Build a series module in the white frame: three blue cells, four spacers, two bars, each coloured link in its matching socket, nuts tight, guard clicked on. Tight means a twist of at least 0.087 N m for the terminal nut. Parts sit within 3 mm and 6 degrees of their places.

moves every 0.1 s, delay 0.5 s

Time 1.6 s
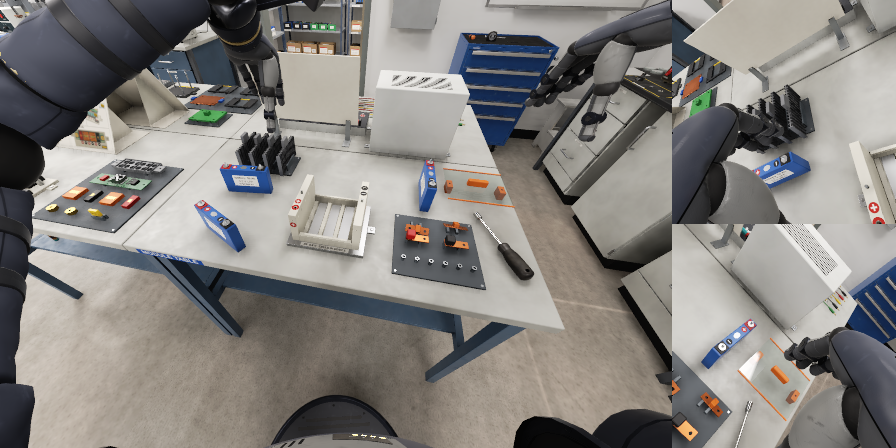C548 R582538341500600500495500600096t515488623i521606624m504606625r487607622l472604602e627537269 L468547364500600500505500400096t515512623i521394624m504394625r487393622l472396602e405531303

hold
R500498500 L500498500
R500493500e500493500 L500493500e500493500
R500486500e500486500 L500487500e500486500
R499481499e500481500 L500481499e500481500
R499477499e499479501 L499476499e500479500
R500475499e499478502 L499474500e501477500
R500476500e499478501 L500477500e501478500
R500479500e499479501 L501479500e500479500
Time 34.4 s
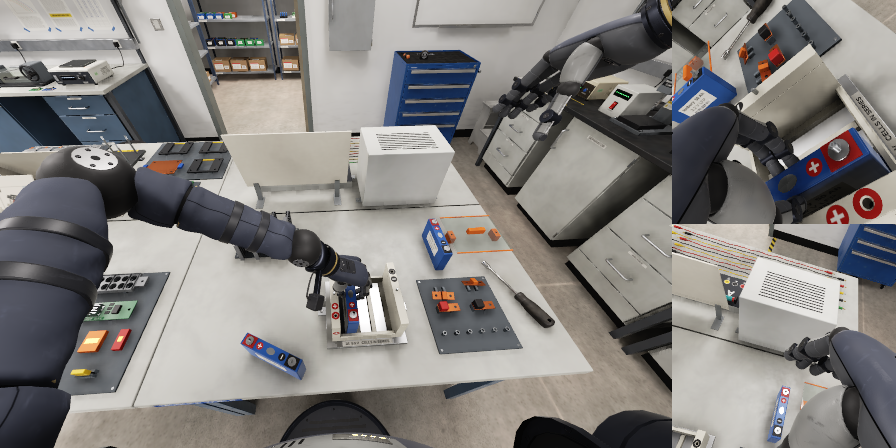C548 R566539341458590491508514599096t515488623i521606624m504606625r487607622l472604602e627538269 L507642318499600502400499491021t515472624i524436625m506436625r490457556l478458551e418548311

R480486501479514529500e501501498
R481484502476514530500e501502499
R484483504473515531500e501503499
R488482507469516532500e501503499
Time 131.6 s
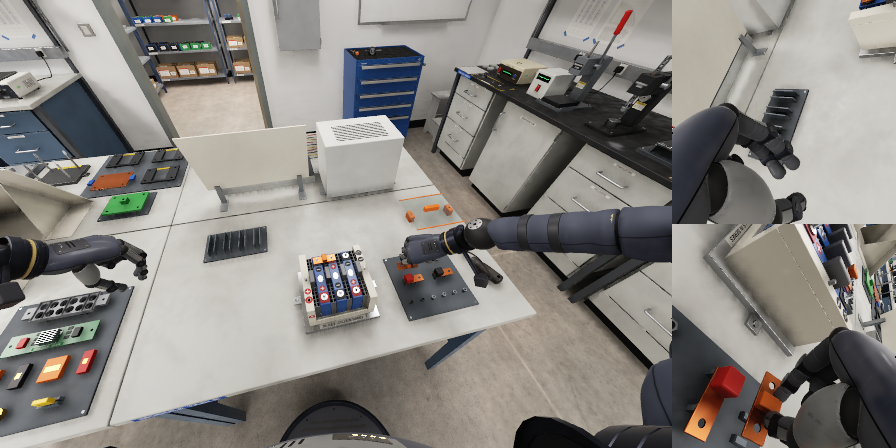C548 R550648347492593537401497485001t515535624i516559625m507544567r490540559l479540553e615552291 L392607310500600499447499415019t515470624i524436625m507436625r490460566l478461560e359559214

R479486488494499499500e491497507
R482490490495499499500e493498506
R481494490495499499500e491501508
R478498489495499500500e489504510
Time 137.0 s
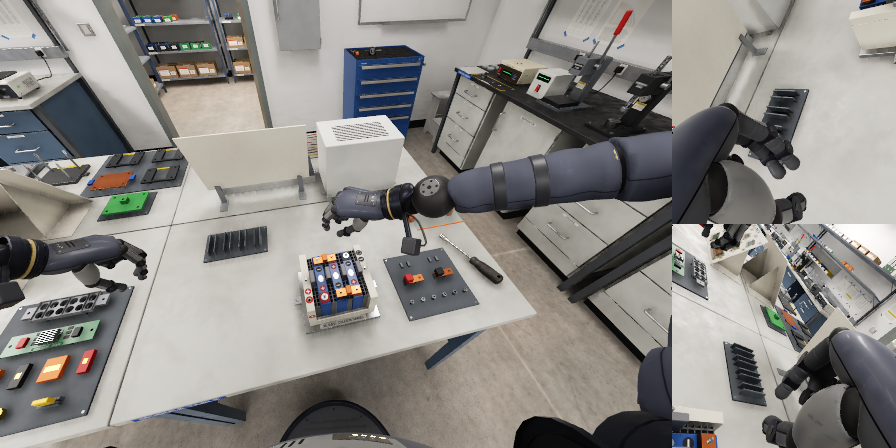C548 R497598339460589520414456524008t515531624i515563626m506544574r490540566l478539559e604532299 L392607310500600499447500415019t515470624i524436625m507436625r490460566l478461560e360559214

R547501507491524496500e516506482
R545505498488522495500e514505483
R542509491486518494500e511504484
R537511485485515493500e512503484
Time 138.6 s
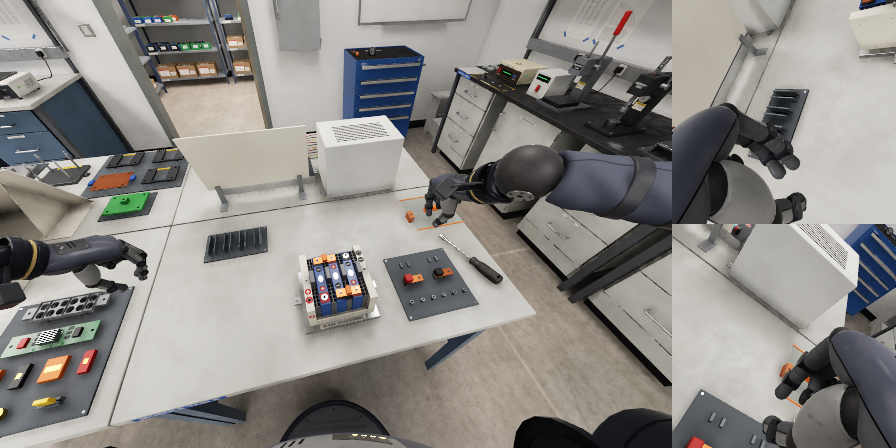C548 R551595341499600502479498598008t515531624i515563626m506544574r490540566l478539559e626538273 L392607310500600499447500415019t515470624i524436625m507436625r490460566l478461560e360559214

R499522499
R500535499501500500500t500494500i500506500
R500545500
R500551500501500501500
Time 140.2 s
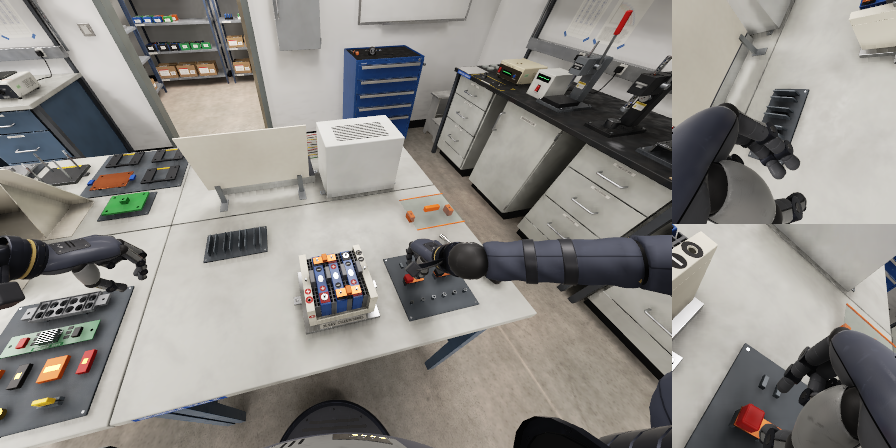C548 R552646339500600502478498598018t515524624i515570626m506544575r490540566l478539559e621558283 L392607310500600499447500415019t515470624i524436625m507436625r490460566l478461560e360559214

R501518499
R501520500500500501500
R501516501
R500509500
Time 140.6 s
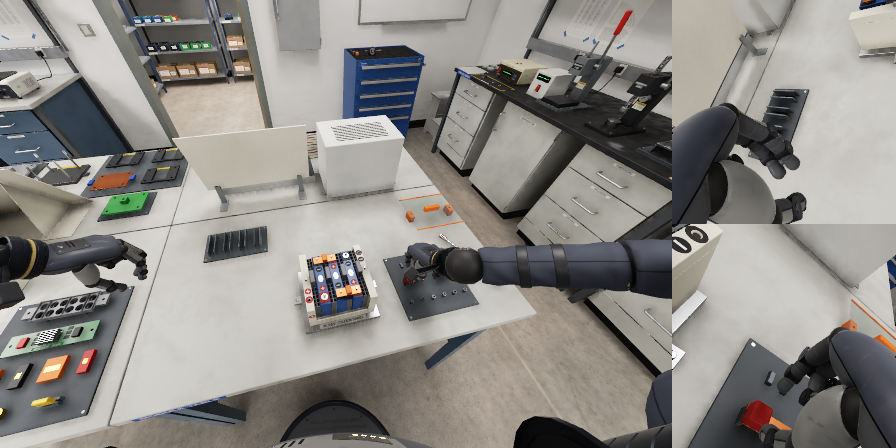C548 R552649340500600503479497598018t515524624i515570626m506544575r490540566l478539559e620560284 L392607310500600499447500415019t515470624i524436625m507436625r490460566l478461560e360559214

hold
hold
hold
hold
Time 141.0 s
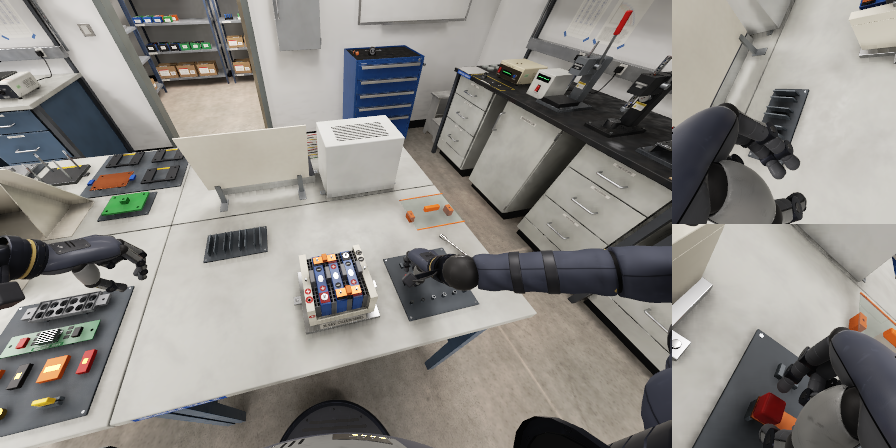C548 R552656339499600502479497598018t515524624i515570626m506544575r490540566l478539559e619563285 L392607310500600499447500415019t515470624i524436625m507436625r490460566l478461560e360559214

Rt501505500i500495500
hold
Rt500505500i500494500
Rt500504500i500494500
Rt500504500i500494500
Rt500500499i500498499
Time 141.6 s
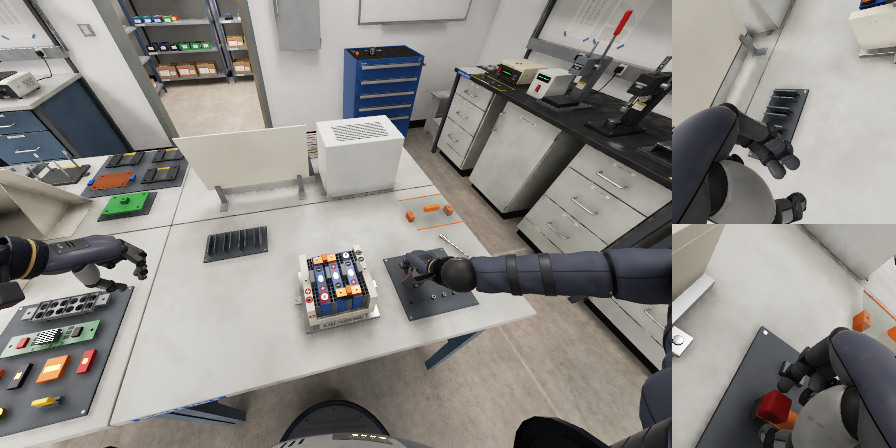C548 R552657339499600503479497598018t515524624i515570626m506544575r490540566l478539559e619564285 L392607310500600499447500415019t515470624i524436625m507436625r490460566l478461560e360559214

Rt500505498i501493497m500500499r500500499l501500499
Rt501511497i502488496m500500497r500500497l501500497
Rt501515496i502487496
Rm500500497r500500497l501500497
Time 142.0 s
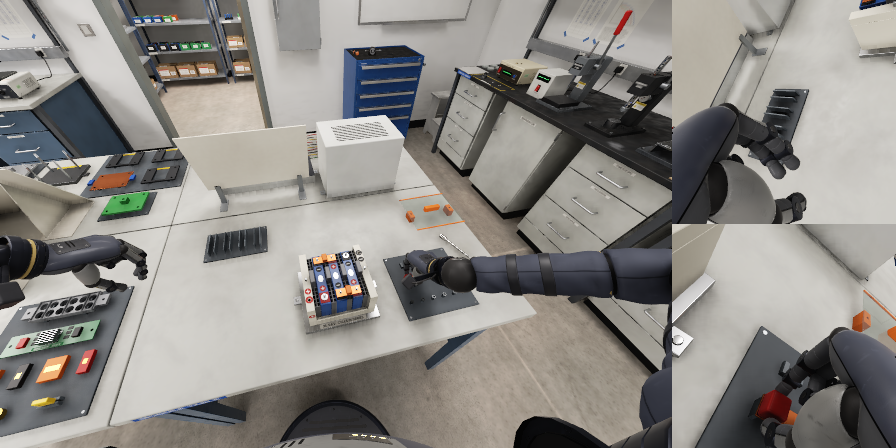C548 R552657339499600503479497598010t515529624i515564626m506544574r490540566l478539559e619564285 L392607310500600499447500415019t515470624i524436625m507436625r490460566l478461560e360559214

R500495500m500500497r500500497l501500498
R500488500m500500497r500500497l501500498e502492499
R496481498m500500497r500500497l500500498e502488500
R488478495
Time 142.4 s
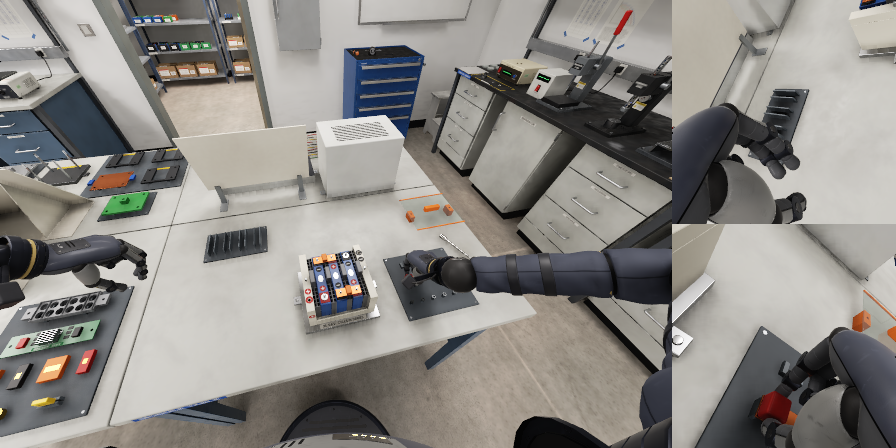C548 R552657339499600503479497598009t515529624i516561625m506544573r490540565l479539558e619564285 L392607310500600499447500415019t515470624i524436625m507436625r490460566l478461560e360559214

R477475492m500500497r500501497l500501498
R464473488
R457472485m500500497l500501498e480495524
R455472484e475494528
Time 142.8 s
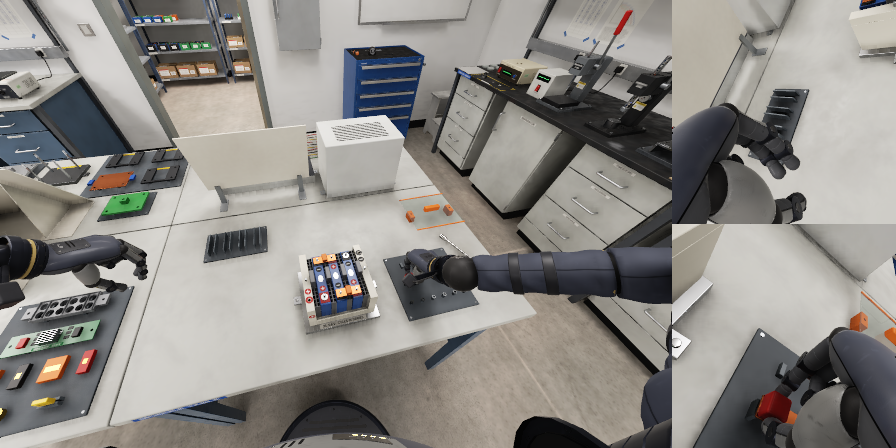C548 R552655339499600503479497598008t515530624i516561625m506544570r490540561l480539555e619563285 L392607310500600499447500415019t515470624i524436625m507436625r490460566l478461560e360559214

R459475486t502514496m500500497r499501499l500501499e475496526
R467480489e476497522
R473485490
R476489491r500501499l500501500
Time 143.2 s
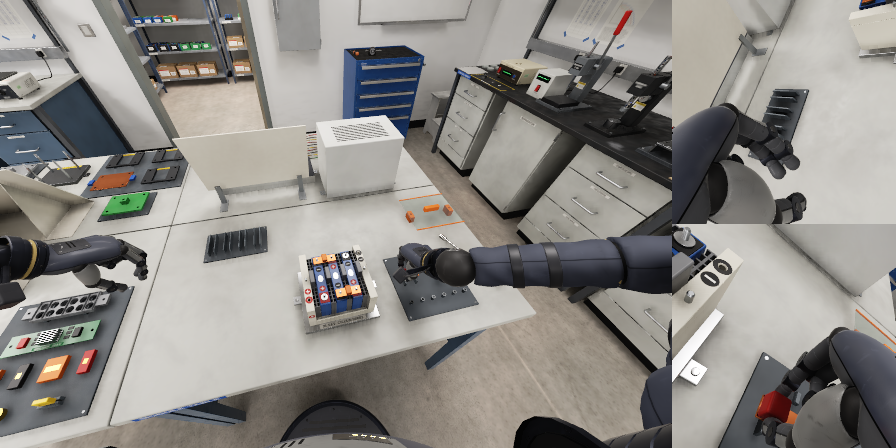C548 R542644336499600503479497598008t515530624i516561625m506545566r490540558l479540553e617560288 L392607310500600499447499415019t515470624i524436625m507436625r490460566l478461560e359559214

R471493489
R459495486e461504526
R450496484e448508528
R446498482e442509526
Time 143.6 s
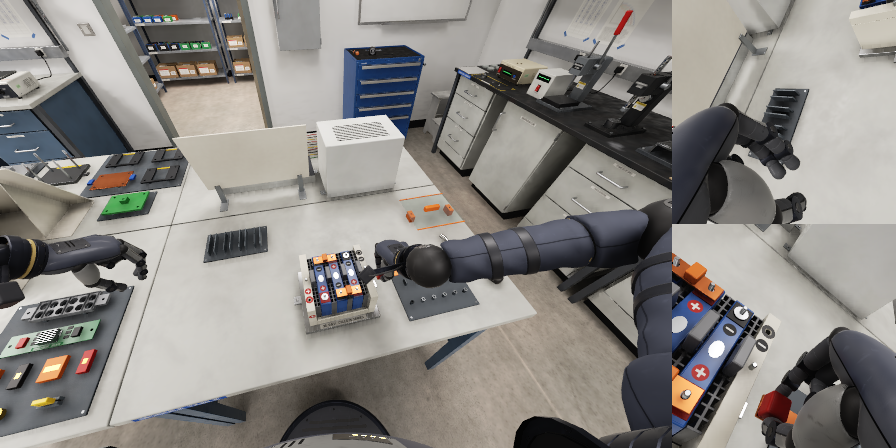C548 R525633330499600503479497598008t515530624i516561625m506545563r490541557l479541551e607557299 L392607310500600499447499415019t515470624i524436625m507436625r490460566l478461560e360559214

R448499481
R452499483
R461502486
R475507490e469509503
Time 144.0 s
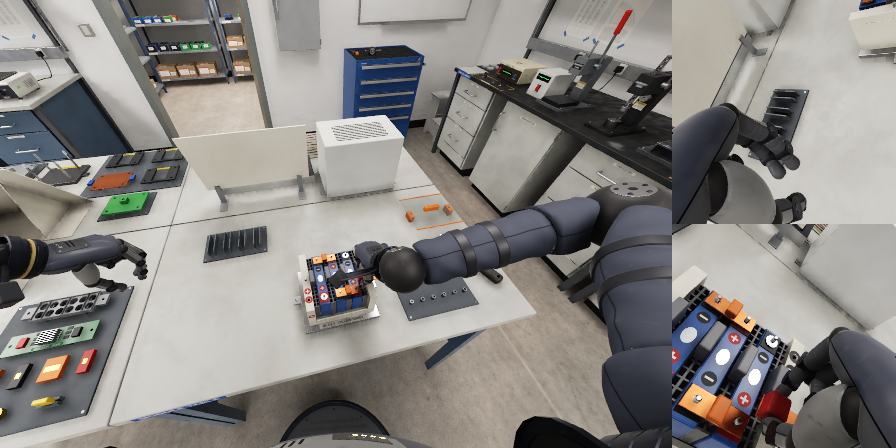C548 R510629325499600503478497598008t515530624i516561625m506545563r490542556l478542551e594559308 L392607310500600499447499415019t515470624i524436625m507436625r490460566l478461560e359559214

R487507495e483504501
L501500500
R500500500
R501500500
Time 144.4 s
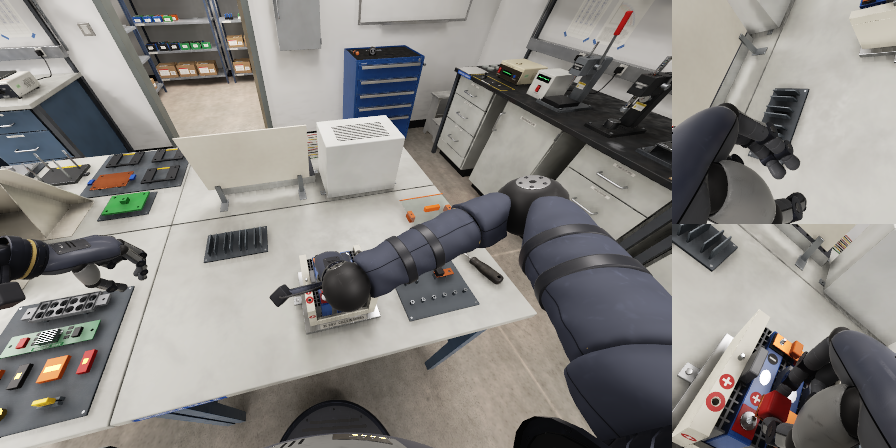C548 R488629317499600503479497598008t515530624i516561625m506545563r490542556l478542551e570564317 L392607310500600499447499415019t515470624i524436625m507436625r490460566l478461560e360559214

hold
R501501500500499500500
R501504499500499499500
R502506499500499499500
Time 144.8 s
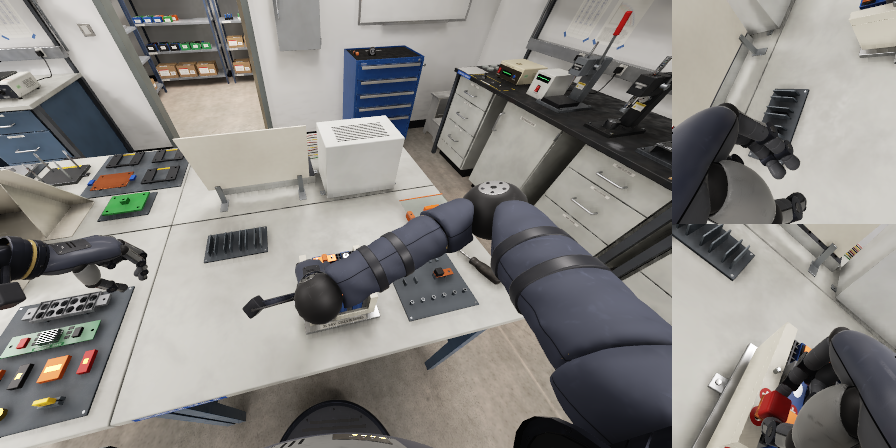C548 R481632315499600503479497598008t515530624i516561625m506545563r490542556l478542551e560567318 L392607310500600499447500415019t515470624i524436625m507436625r490460566l478461560e360559214

R501506499
R501507500
R500508500
R500506500
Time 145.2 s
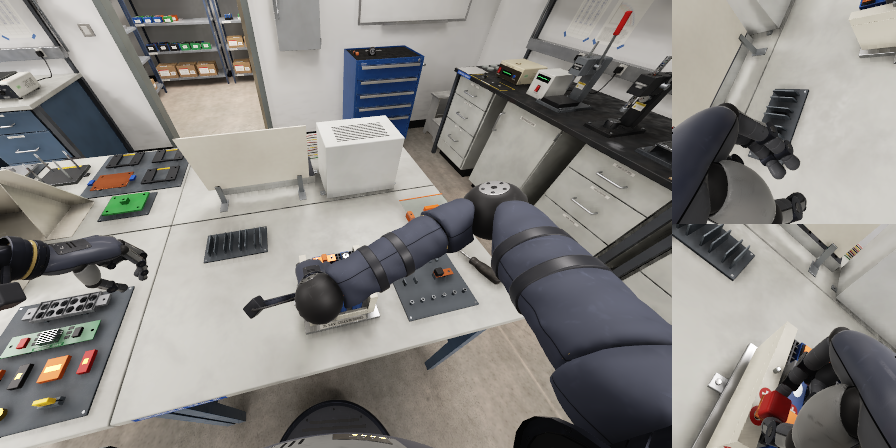C548 R481632315499600503478497598008t515530624i516561625m506545563r490542556l478542551e561567318 L392607310500600499447500415019t515470624i524436625m507436625r490460566l478461560e360559214

hold
hold
hold
Rt501507498i501494498
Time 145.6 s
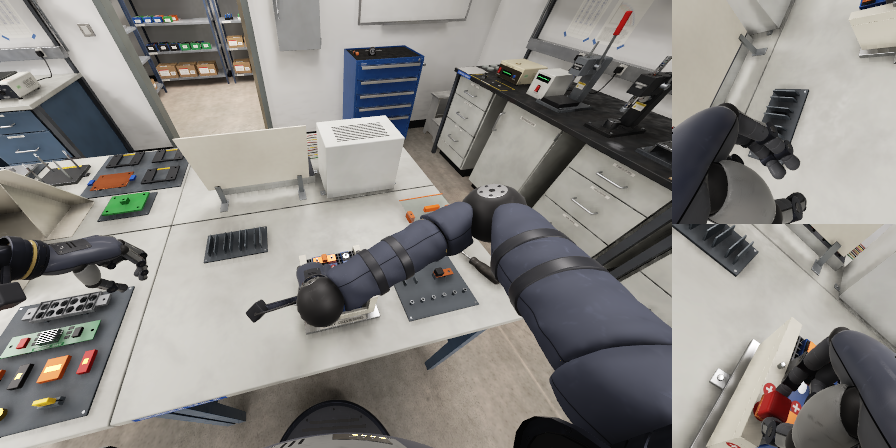C548 R481635315500600503477497597008t515530624i516561625m506545563r490542556l478542551e561568318 L392607310500600499447500415019t515470624i524436625m507436625r490460566l478461560e360559214

Rt499500500i500499500
Rt500498500i500501500
R500499500t500497500i500502500
R500494500t500497500i500504500
R501487500t500496500i500506500m500500502r500499502l500499501
R503482500m500497504r500497503l501498505
R505482501i500503500m500500507r500499506l500499503e506487502
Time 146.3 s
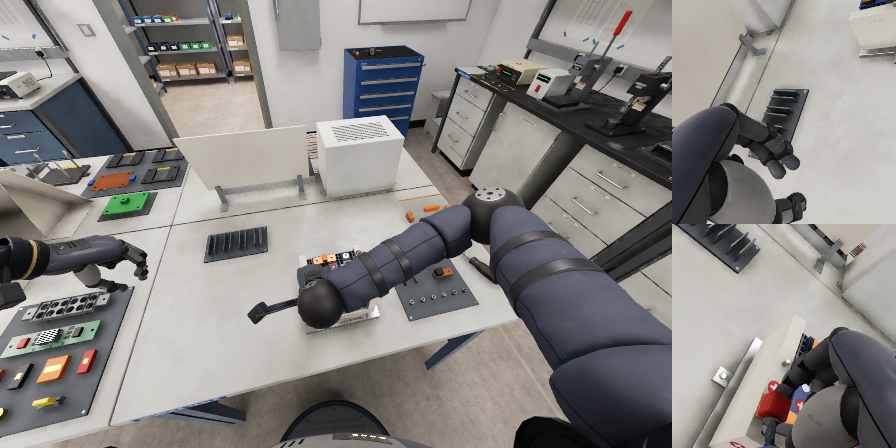C548 R481636315500600503477497597010t515529624i515563625m506545563r490542556l478542551e561569317 L392607310500600499447500415019t515470624i524436625m507436625r490460566l478461560e360559214

R510488503m500500506r500500504l501498503e511488501
R516495505m500500506r500499503l501498503
R523499507m500500505r500500502
R529500509m500500502r500500502l500500502
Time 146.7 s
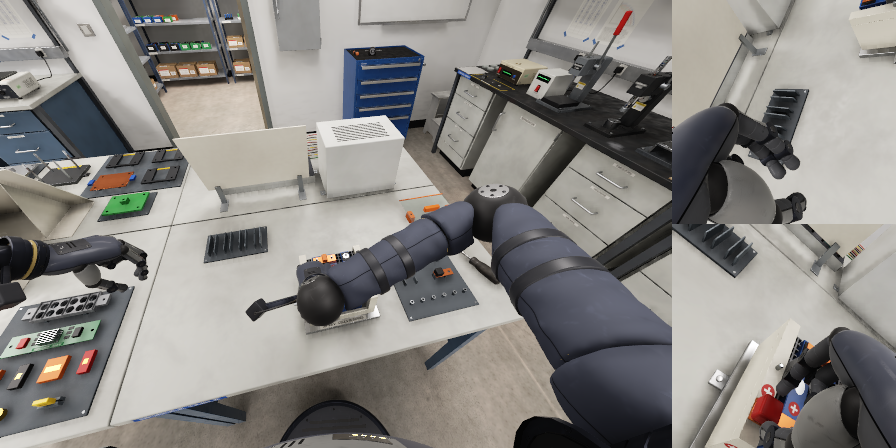C548 R481632315500600503477497597016t515525624i516568625m506544564r490541557l478541552e561568318 L392607310500600499447500415019t515470624i524436625m507436625r490460566l478461560e360559214

R539501513m500501502r500500502e543491489
R548501516r500500502l500500501e554487483
R554502517l500500502e559489475
R556503517e559489469
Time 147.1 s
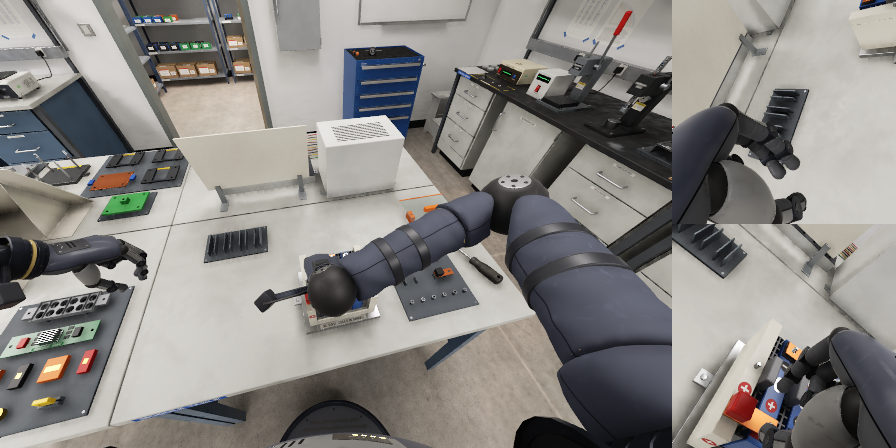C548 R487628316500600503477497597018t515523624i516570625m506543572r490539563l479539557e566564318 L392607310500600499447500415019t515470624i524436625m507436625r490460566l478461560e360559214

R555506517e554491465
R554509517e548494462
R554511518e543495460
R553513518e536496461
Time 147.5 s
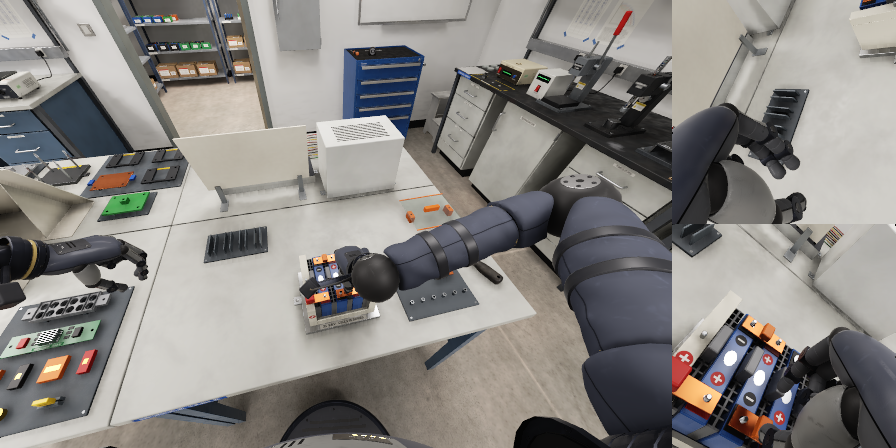C548 R505628322500600503477497597018t515523624i516570625m506544574r490540565l479539558e585560313 L392607310500600499447500415019t515470624i524436625m507436625r490460566l478461560e360559214

R553515517e530496463
R554515517500501500500
R554514517
R553515517
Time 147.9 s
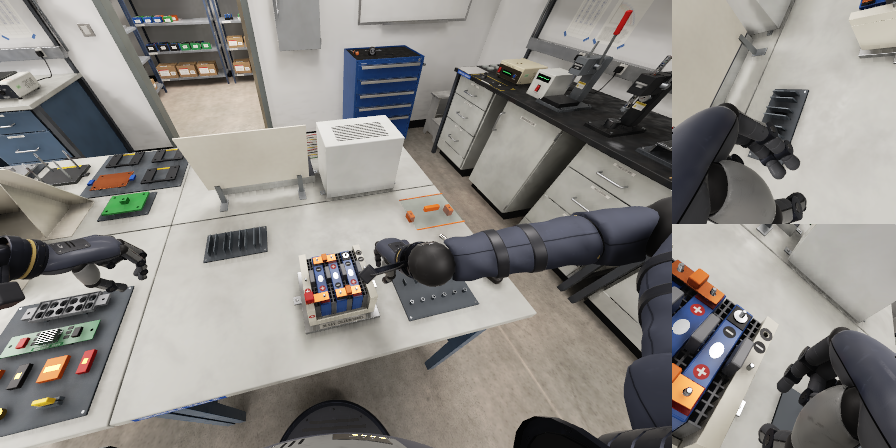C548 R529631330500600503477497597018t515523624i516570625m506544574r490540566l478539560e609556298 L392607310500600499447500415019t515470624i524436625m507436625r490460566l478461560e360559214

R550516516
R545517515
R531518510
R517517506
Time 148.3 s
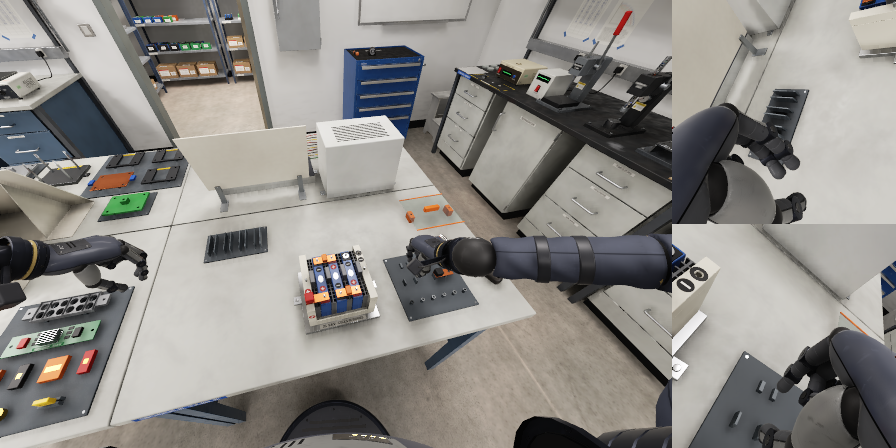C548 R553638338500600502478498597018t515523624i516570625m506544574r490540566l478539560e622555281 L392607310500600499447500415019t515470624i524436625m507436625r490460566l478461560e360559214

R507510503
hold
hold
hold
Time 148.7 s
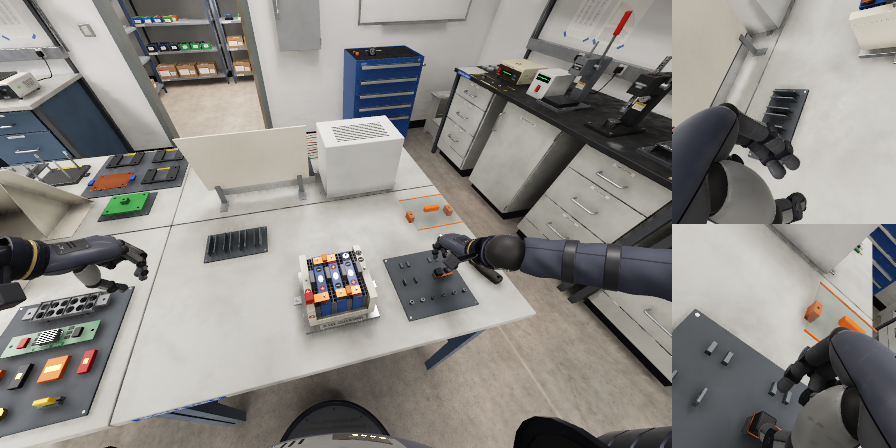C548 R574645344500600502478498597018t515523624i516570625m506544574r490540566l478539560e628555271 L392607310500600499447500415019t515470624i524436625m507436625r490460566l478461560e360559214

hold
R500510499
R499520499500501500500
R499521499
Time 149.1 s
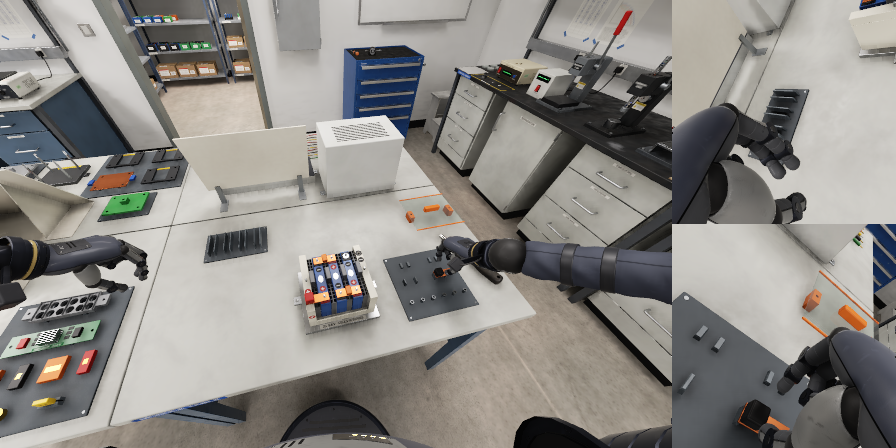C548 R577649345500600502478498597018t515523624i516570625m506544574r490540566l478539560e628556271 L392607310500600499447500415019t515470624i524436625m507436625r490460566l478461560e360559214

R500516500
R500508500
R500502500
hold
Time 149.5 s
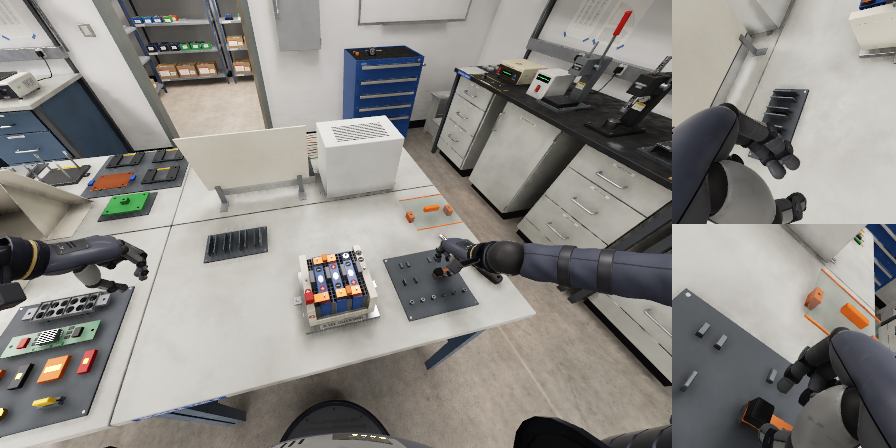C548 R576652345500600502478498598018t515523624i516570625m506544574r490540566l478539560e627557272 L392607310500600499447500415019t515470624i524436625m507436625r490460566l478461560e360559214

hold
Rt500503501i500496500
Rt500504501i500495500
Rt500504500
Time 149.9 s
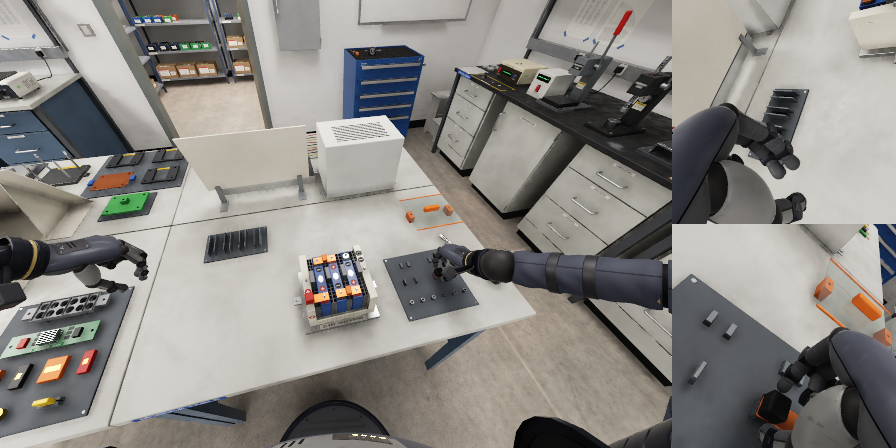C548 R576658345500600502479498598018t515523624i516570625m506544574r490540566l478539560e626561274 L392607310500600499447500415019t515470624i524436625m507436625r490460566l478461560e360559214

Rt500506500i500495500
Rt500505500i500495500
Rt500505500i500495500
Rt500503499i500496499
Rt500508497i501491497m500500498r500501498l501501498
